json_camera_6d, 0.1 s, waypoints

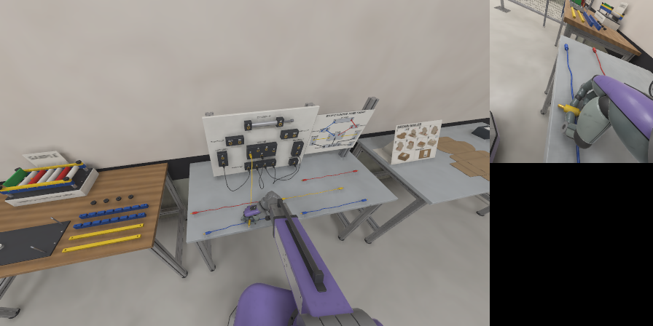R 26 355 956, -4 86 51, -99 -12 12, 0, tips 18 35 104, 19 58 104, 6 34 82, -8 30 74, -17 31 66. Base. Camera 920, 0 -72 -70
{"arm": {"position": [0.026, 0.355, 0.956], "rotation": [-0.167, 0.496, -0.852, -0.985, -0.120, 0.124], "gripper": 0.000, "thumb": [0.018, 0.035, 0.104], "index": [0.019, 0.058, 0.104], "middle": [0.006, 0.034, 0.082], "ring": [-0.008, 0.030, 0.074], "little": [-0.017, 0.031, 0.066]}, "base": [0.000, 0.000, 0.000]}

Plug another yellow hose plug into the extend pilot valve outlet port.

{"arm": {"position": [0.026, 0.355, 0.956], "rotation": [-0.175, 0.486, -0.856, -0.984, -0.126, 0.129], "gripper": 0.000, "thumb": [0.019, 0.043, 0.100], "index": [0.021, 0.050, 0.099], "middle": [0.007, 0.032, 0.076], "ring": [-0.008, 0.029, 0.068], "little": [-0.015, 0.029, 0.060]}, "base": [0.000, 0.000, 0.000]}
